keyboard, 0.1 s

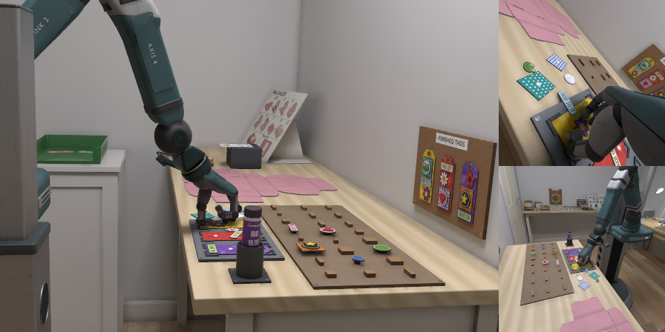R -55 345 1192, 1 100 0, 87 -1 49, 12, tips 17 27 107, 17 66 108, 6 43 75. Base. Camera 343, 1 17 99, 100 -4 0

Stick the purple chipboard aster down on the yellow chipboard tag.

> thumb 0 -3 0 index 0 1 0
